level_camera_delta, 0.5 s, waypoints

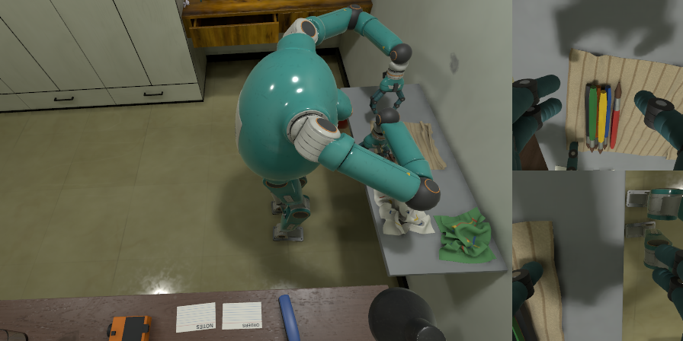R 408 989 666, -1 100 0, -100 -1 -2, 100, tips 0 -59 146, 12 58 146, -12 58 147. L 502 924 870, 1 97 -22, 100 -1 2, 65, tips 0 42 146, 12 -41 146, -12 -40 146. Base. Camera 1840, -4 85 53, 100 5 0

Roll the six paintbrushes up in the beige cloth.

R510496496500504500466t500514499i500478500m500478500 L491510497507503500471t500482498i500516499m500516499 B500500500
